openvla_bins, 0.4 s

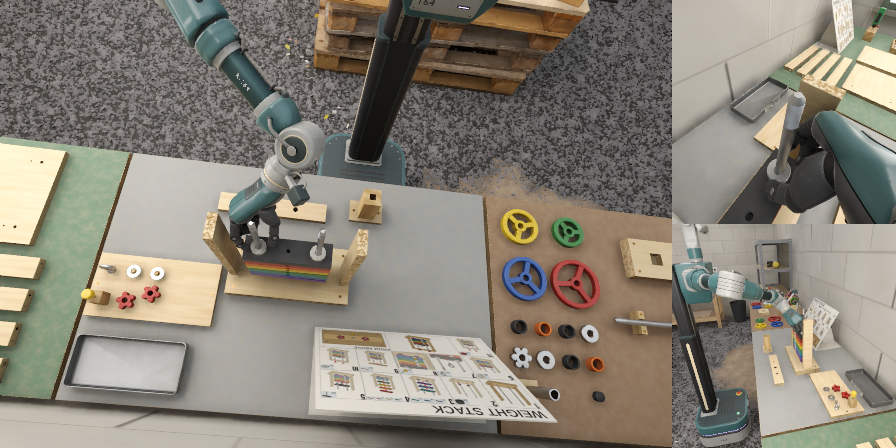R -153 37 714, 2 73 68, -98 15 -13, 20, tips 15 22 124, 15 72 125, 7 43 73, -10 41 62, -21 39 57. Base. Camera 933, 10 -34 -93

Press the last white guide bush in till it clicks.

128 128 128 128 129 128 41 128 132 128 128 124 128 128 128 129 128 128 130 128 128 129 128 128 128
